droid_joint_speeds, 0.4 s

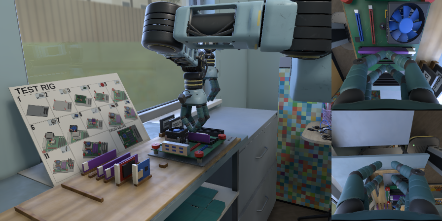R joints 98 55 -103 94 -80 78 39, 504 -250 135, 0 13 -99, -100 2 0, 17, tips 19 -17 131, 19 16 132, -19 17 131, -19 -17 131. L joints 96 15 -108 95 -86 74 80, 426 3 81, 0 1 -100, 100 2 0, 0, tips 19 4 130, 19 -8 130, -19 -7 131, -19 4 131. Torso joints 680. Base. Camera -5 783 342, 56 -80 -22, -82 -56 -5

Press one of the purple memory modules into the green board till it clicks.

[0.01, 0.10, 0.00, 0.06, -0.01, 0.01, -0.04, 0.85, 0.000, 0.000, 0.000, 0.000, 0.000, 0.000, 0.000, 0.000, 0.000, 0.000, 0.000, 0.000, 0.19, 0.12, 0.11, 0.09, 0.14, 0.19, -0.05, 1.00, 0.000, 0.010, 0.001, 0.000, -0.008, 0.001, 0.000, -0.010, 0.002, 0.000, 0.011, 0.002, 0.001, 0.000, 0.000, 0.000]
